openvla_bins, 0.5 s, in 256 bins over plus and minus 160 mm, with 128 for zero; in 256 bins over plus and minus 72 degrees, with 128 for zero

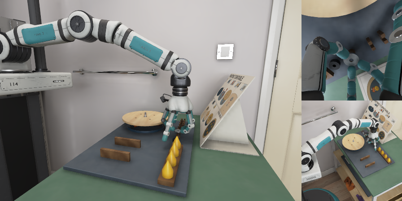R 112 125 659, -1 98 19, 96 6 -28, 26, tips 0 -21 133, 104 -33 137, 12 16 133, -13 17 132, -106 -34 135. Base. Camera 288, 0 -98 -19

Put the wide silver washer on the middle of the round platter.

92 73 151 128 100 122 35 128 128 128 127 128 129 128 128 128 128 128 128 131 129 129 128 128 128
